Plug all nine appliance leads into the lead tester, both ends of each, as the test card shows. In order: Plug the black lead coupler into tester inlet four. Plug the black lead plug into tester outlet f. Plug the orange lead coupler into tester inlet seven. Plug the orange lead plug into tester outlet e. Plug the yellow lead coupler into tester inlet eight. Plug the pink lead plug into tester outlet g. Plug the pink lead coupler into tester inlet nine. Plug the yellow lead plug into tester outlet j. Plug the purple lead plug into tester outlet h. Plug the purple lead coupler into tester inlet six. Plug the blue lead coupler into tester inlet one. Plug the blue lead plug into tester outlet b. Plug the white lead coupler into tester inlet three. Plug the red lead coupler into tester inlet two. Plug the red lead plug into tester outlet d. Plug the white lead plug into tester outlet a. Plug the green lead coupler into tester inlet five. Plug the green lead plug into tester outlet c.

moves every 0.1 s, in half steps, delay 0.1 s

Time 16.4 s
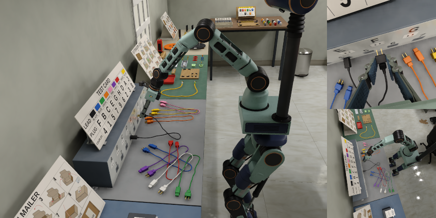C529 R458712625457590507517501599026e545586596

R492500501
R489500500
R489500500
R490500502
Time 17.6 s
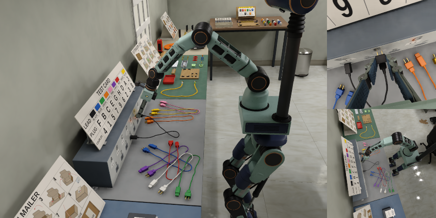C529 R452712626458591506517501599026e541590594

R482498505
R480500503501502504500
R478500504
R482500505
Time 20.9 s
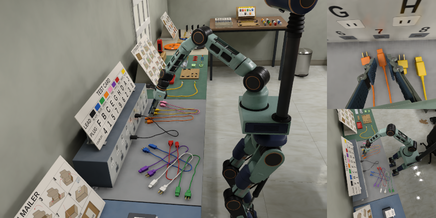C529 R467732658458591497493500600029e546602630

hold
hold
hold
R500500500500500500471
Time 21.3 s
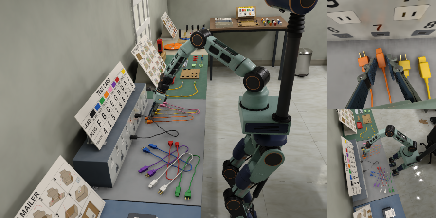C529 R466736658458591497493500600029e545605631

hold
hold
hold
hold
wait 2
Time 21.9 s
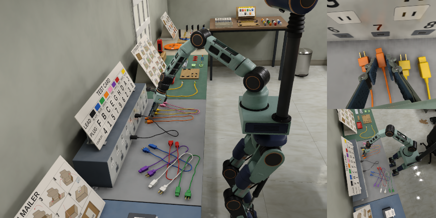C529 R466736658458591497493500600021e545605631

hold
hold
hold
R506482500498504501500
R512466498498510501500
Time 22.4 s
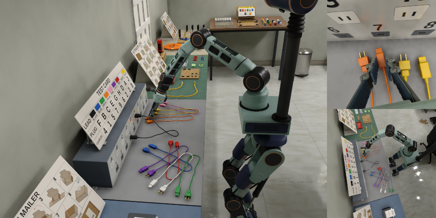C529 R466736658458591497493500600020e545605631

R508462499500528500500
R496468500500542500500
R481482501500530500500
R472494504500512500500
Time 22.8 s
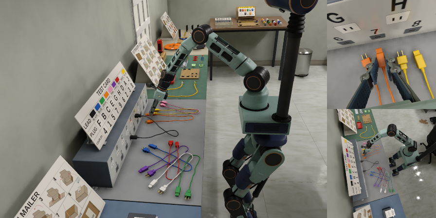C529 R467729658458591505512501599020e545598624

R478500504
hold
hold
hold
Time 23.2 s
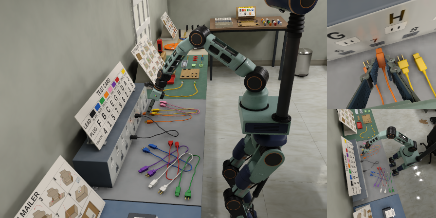C529 R463728658458591507518501598020e542599620

hold
R496500501
R493502503
R490502502
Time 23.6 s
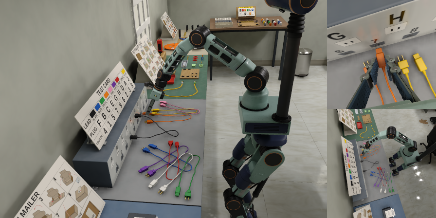C529 R463728659458591507518501598020e542600621

R489500500
R490498502
R490500502
R490500502
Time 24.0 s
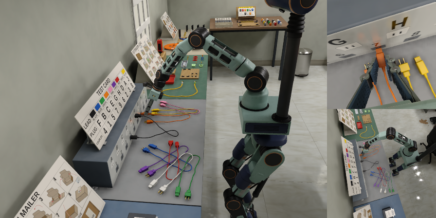C529 R460728659458591507518501598020e541601620

R492500501
R490498502
R488500502
R486500503
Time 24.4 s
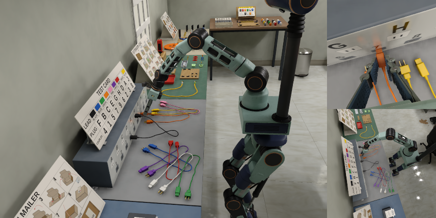C529 R459728659459591507517501598020e540602619

R486500503
R484500502
R482500503
R478500504
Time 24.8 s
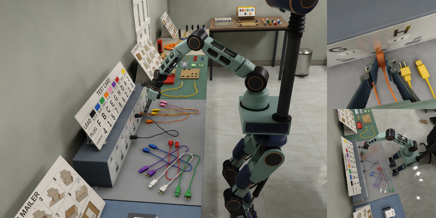C529 R458728659459591506517501598020e538603619

R478500504
R486500503
R492500501
R498500501
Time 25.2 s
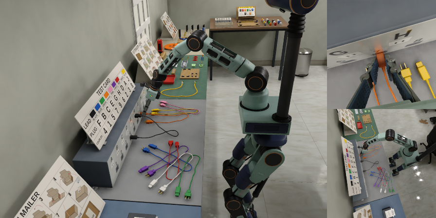C529 R457728660459591506517501598020e538604618

R500500500
hold
hold
R498498501500500500510
R498498501500500500507
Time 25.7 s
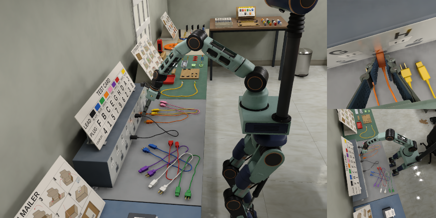C529 R457728659458591507517501598020e538604619

R498500501501500502500
hold
R504496499
R510476498
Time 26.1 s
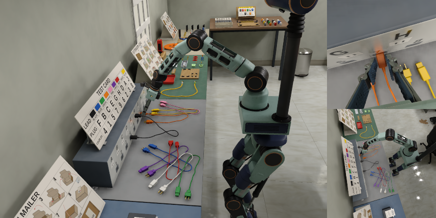C529 R457728660458590507517500598027e538604619

R518452497e518462480
R529426491500498500500
R534416478
R534432455499496498500
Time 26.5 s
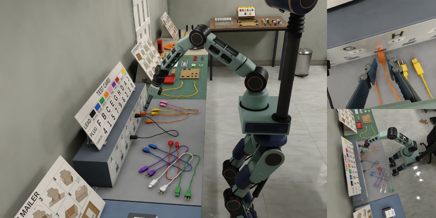C529 R461718658457590507517500599027e543595615

R529468435499494498500
R517528444499494498500
R507574467499494498500
R501580487
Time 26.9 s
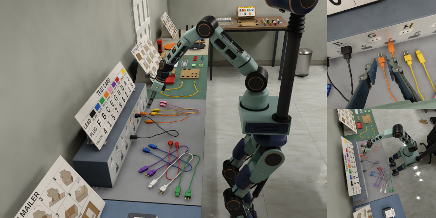C529 R467711648457590506514500599027e549586610

R499550496500498500500
R501522497
hold
hold
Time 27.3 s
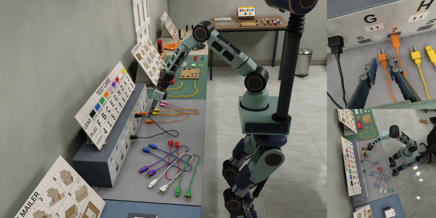C529 R467724646458591505512500599027e546592616

hold
R494526502500502500508
R488550502
R488558502500502500500
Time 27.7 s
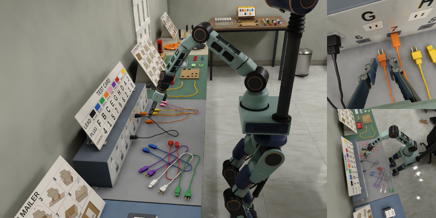C529 R466728646458591505513500599027e545594617

R493548503
R498528501
hold
hold
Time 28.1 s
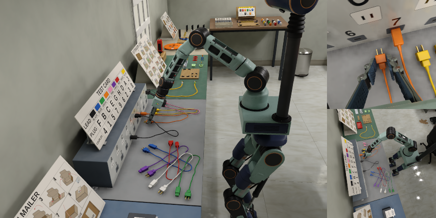C529 R465736646458591505513500599033e541601621

R500498500
hold
hold
R500500500500500500465
hold
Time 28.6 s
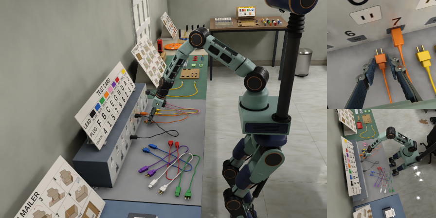C529 R465736646458591505513500599035e541601621

hold
hold
hold
hold
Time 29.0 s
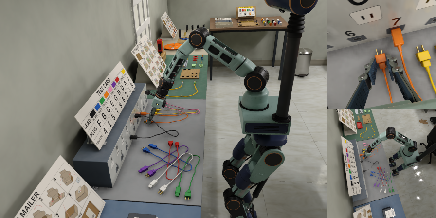C529 R465736646458591505513500599026e541601621

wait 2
R504472500
R510440498
R515408499
R517392494500502500500e534428438
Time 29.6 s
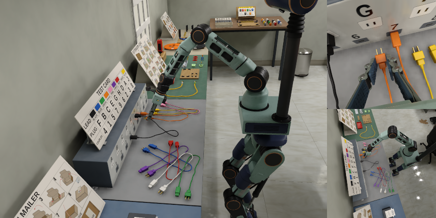C529 R466727646458590505513500599026e544596619

R517386478
R513398454499502498500
R503440419499502498500
R495480386500502500500
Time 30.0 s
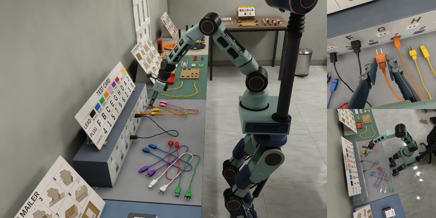C529 R469704639457590506515500599026e552581605

R490506373500504500500
R482512374
R463522388
R448532409
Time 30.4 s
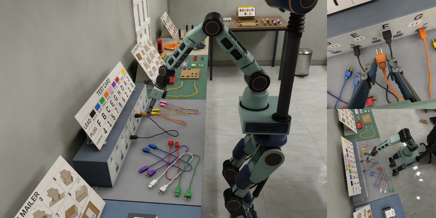C529 R466705612457590507517500599026e553578588

R445532451
R450526483
R471514498
R492504501
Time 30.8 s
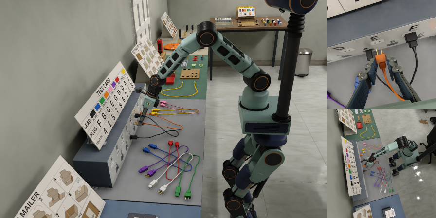C529 R455712603458591507516500599026e544586578

hold
hold
hold
hold
R501500502500502500500
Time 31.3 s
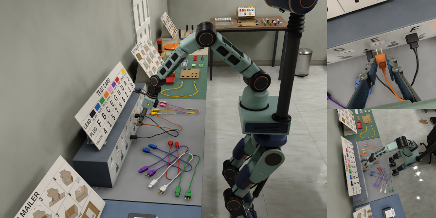C529 R455712603457590507516500599026e544586579

hold
hold
hold
R496500501
R493500503
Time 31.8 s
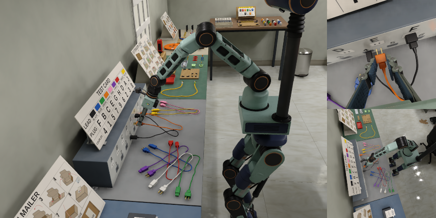C529 R455712603457590507517500599026e544586579

R490500502
R490498502
R490498502
R490500502
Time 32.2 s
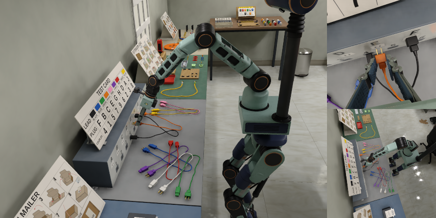C529 R453712604458590507517500598026e543588578

R488502502
R488500502e493508492
R488498502
R484498502
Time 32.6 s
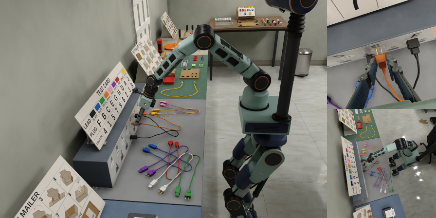C529 R451712604459591507517501599026e541589577

R480498503
R474498504
R470498505
R496504501500500500500
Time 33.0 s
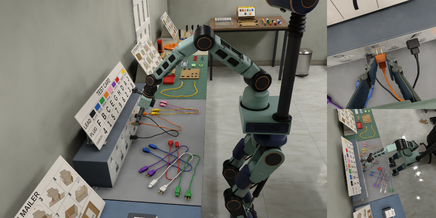C529 R451712604460591506517501599026e541590577

R496502501501500504500
hold
hold
hold
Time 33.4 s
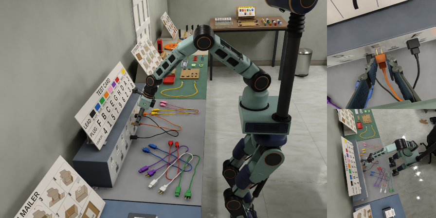C529 R451712604459591507517500599026e541590577

hold
R502496499500500506500
R508496499
R515498499
R514500497501502502500
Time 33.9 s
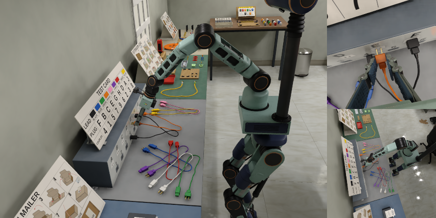C529 R452712604457590507517501599026e542588578

R510500498
hold
hold
hold
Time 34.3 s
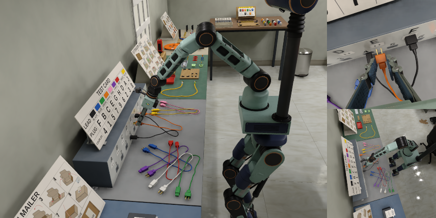C529 R454712604456589508518500598026e544586579

hold
R499500498
hold
hold
hold
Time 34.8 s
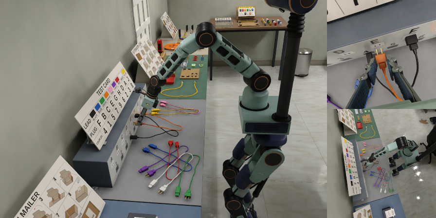C529 R454712604456589508518500598026e544587578

R497500499
R494498500500498500500
R492498501499498498500
R490500502
R489500500
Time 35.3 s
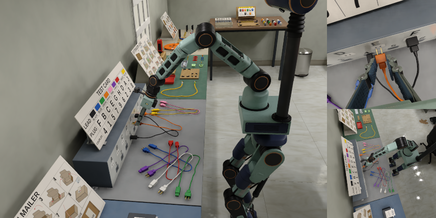C529 R452712604457590507517501599026e543587578

R490500502
R490500502
R488498502
R484498504
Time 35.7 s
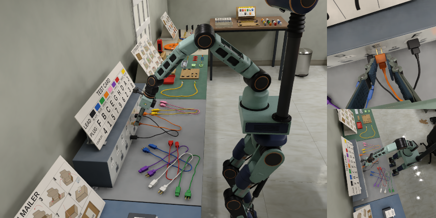C529 R451712604457590507517501599026e542589578

R480500503
R476500505
R472500504
R468500506
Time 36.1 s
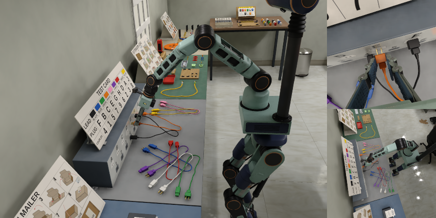C529 R451712604459591506517501599026e541589577

R496502501501500502500
R498500501501500504500
hold
hold
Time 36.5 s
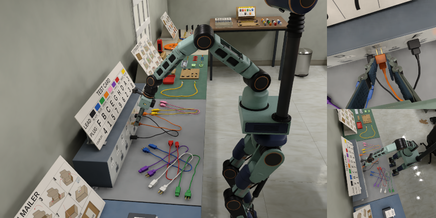C529 R451712604458591507517500599026e541589577

hold
hold
R504498499501500504500
R510498498
R516498498
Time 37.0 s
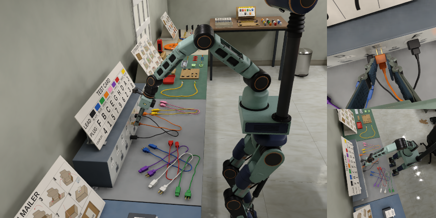C529 R451712604457590507516500599026e542588578

R516498498498502501500
R510500498
R504500499500500500500
hold
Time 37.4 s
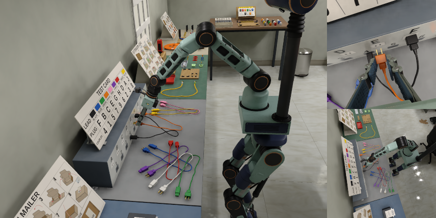C529 R454711603456590507517501598026e544586579

hold
hold
R496500501500500496500
R493500503498500490500
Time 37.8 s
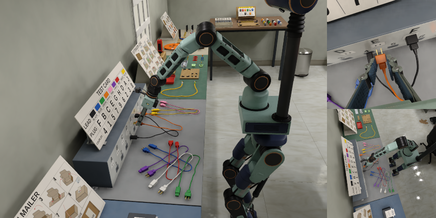C529 R454711603457590507517500599026e544586579

R490500502497500486500
R491500504499500487500
R492500501499500492500
R492500501500500496500
